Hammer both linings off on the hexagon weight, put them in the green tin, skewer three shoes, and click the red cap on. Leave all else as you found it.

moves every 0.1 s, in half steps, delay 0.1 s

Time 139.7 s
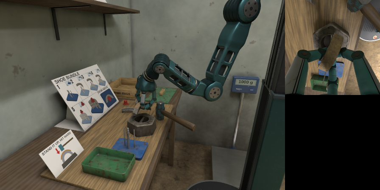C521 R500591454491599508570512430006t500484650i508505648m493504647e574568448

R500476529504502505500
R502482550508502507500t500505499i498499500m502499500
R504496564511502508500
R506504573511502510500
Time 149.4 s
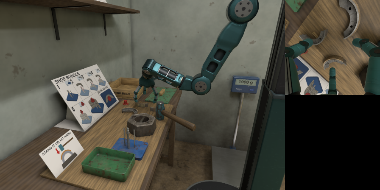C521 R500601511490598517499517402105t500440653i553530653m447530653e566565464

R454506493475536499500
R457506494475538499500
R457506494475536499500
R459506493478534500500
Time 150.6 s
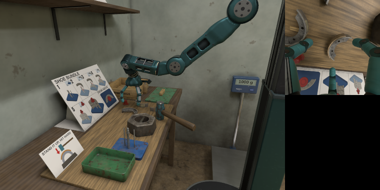C521 R483604507493599488451486414105t500440653i553531653m447531653e540546476

Ri510506499m490506499
Rt500521500
Rt500516499
Ri501501500
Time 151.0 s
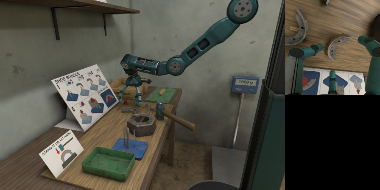C521 R483604507493599488451486414103t500468653i564537652m436537652e540546475

hold
hold
hold
R498516501
R498534501499500498500
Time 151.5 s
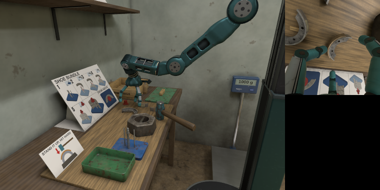C521 R483604507493599488451486414099t500476653i565538652m436537652e540546475

R498544501
R498546501
R500542500
R500532500
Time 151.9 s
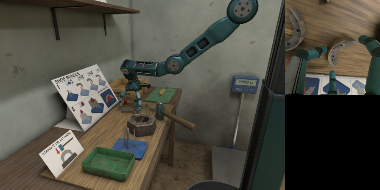C521 R483613508494599487451486414099t500476653i565538652m436537652e539544476

R500516500
hold
R500500500
hold
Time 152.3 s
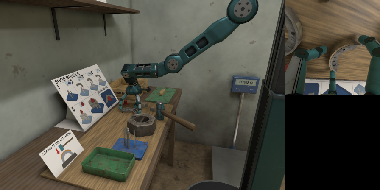C521 R483617508493599487451486414099t500476653i565538652m436537652e538543476

Rt500510500i492495500m509495500
Rt500516499i481489503m519489503
Rt500517498i481489502m519489502
Ri482490500m518489500
Rt500507497i480488500m520488500
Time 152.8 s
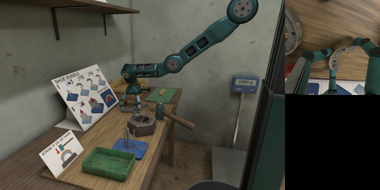C521 R483617508493599487451486414075t500491652i556532654m445532654e538543476

Rt500509495i480488499m520488499
Rt500512493
Rt500514492
Rt500515491
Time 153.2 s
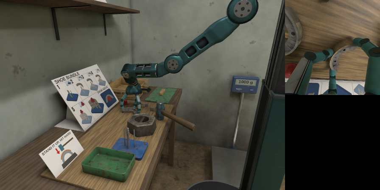C521 R483617508493599487451486414072t500493652i554531654m446531654e538543476

Rt500515491
hold
hold
R500472500502500499500
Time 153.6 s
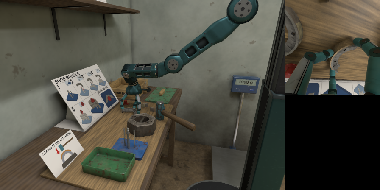C521 R483617508493599487451486414071t500494651i555531654m446531654e538543476

R501446497504498500500
R502442486514490502500
R506454475525484501500
R508464470530480503500
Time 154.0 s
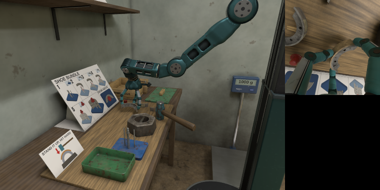C521 R483607506493600495455492411071t500494651i555531654m446531654e541547473

R508472470532478502500
R509476469532478502500
R508476470530478503500
R510476471530478503500
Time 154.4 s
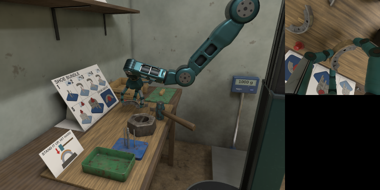C521 R485601500490598517470513406071t500494651i555531654m446531654e549555463

R510476471532480502500
R511476468532480502500
R511476468530478503500
R511476468530478503500
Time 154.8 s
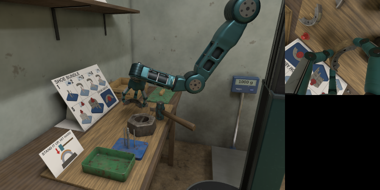C521 R487596495485593535482532407071t500494651i555531654m446531654e557561455

R511476468531478505500
R513476467531478505500
R513478467530478503500
R512480465530478503500
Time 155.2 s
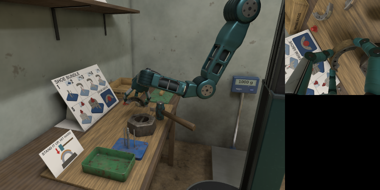C521 R489590488474580554498555417071t500494651i555531654m446531654e567566450

R511482464531478505500
R512484461531478505500
R513486458531478505500
R513490454529478506500
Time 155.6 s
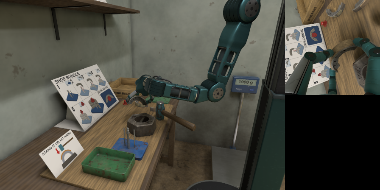C521 R491586480462565565508573432071t500494651i555531654m446531654e577569448

R513494454529478506500
R511498455529478506500
R512502452529476506500
R512506452529476506500
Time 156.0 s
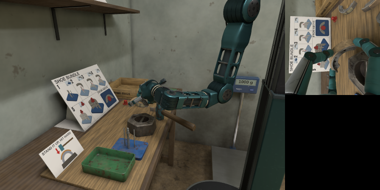C521 R493584470448548571514586452071t500494651i555531654m446531654e585571448

R512510452529476506500
R512516452529476506500
R512522452527478505500
R512524461522480505500
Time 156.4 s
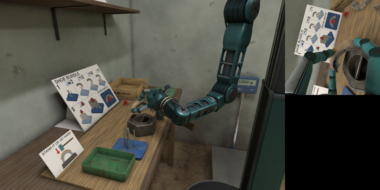C521 R496586459434530569517595475071t500494651i555531654m446531654e591572449

R509520472515484504500
R505512487508492503500
hold
R500500500
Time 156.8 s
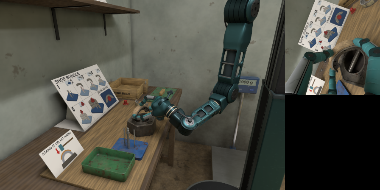C521 R497590454427521565516598486071t500494651i554531654m446531654e593572449

hold
hold
R502514499499500503500
R501528497498500505500
R499528498500500504500
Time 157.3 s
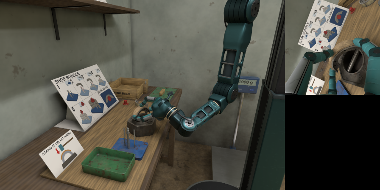C521 R497591454427521565516598486071t500494651i554531654m446531654e592572449

R500520500
R501512502
hold
hold
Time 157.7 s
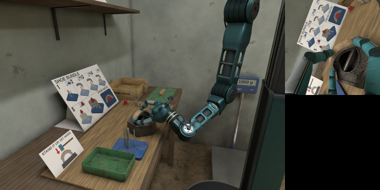C521 R497595453427519565514598486071t500494651i554531654m446531654e590572448

Rt500490500i509505500m491505500
Rt500489498i510506500m490506500
Rt500489497i512507498m488507498
Rt500485499i511506498m489506498
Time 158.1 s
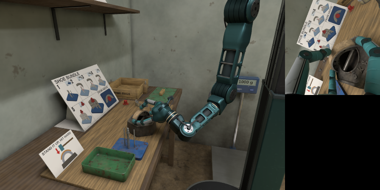C521 R497595453427520565514598486088t500486649i562536654m439535654e590572447

Rt500488503i505503499m495503499
Rt500492504i501500500m499500500
Rt500498503i498499500
hold
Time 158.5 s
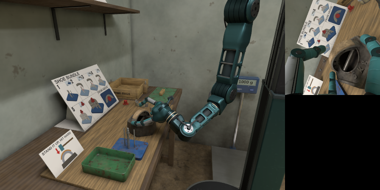C521 R497595454427520565514598486106t500472652i568539652m433539653e590572447

hold
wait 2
R517488485
R533472471
R535452467
